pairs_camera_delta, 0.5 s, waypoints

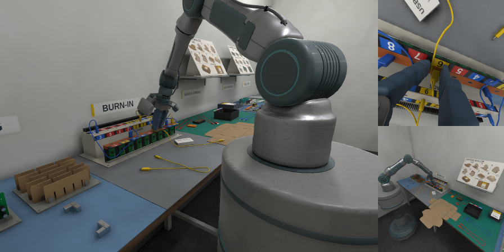R -169 7 1026, -31 88 35, -45 20 -87, 25. Base. Camera 1177, 0 -96 -27

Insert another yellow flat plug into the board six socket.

position x=+7 y=-12 z=-8 rotation rx=+0.0 ry=+0.1 rz=+0.0 | base forward=+0 left=+0 turn_left=+0.0
